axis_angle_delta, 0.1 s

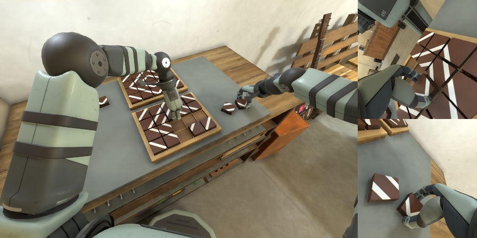R 654 -196 34, -1 -1 -100, 94 34 -1, 51, tips 13 7 105, 20 71 105, 5 70 105, -8 34 55. L 516 106 59, 20 3 -98, 79 59 18, 45, tips 13 -9 105, 20 -67 106, 5 -67 105, -9 -36 48. Base. Camera 131 12 522, 61 11 -79, 17 -99 0

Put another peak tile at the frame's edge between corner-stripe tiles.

right position: 0.0 0.0 0.1; rotation: 0.40 -0.90 0.19 0.1; gripper: 4.3; thumb: 0.0 0.4 0.0; index: 0.0 -0.5 0.0; middle: 0.0 -0.5 0.0; ring: 0.0 0.0 0.0
left position: -0.3 0.1 -0.4; rotation: 0.08 -0.98 0.16 0.1; gripper: 3.0; thumb: 0.1 -1.7 -0.2; index: 0.0 0.9 -0.1; middle: 0.0 0.9 -0.2; ring: 0.0 0.1 0.1
base: 0.0 0.0 0.0
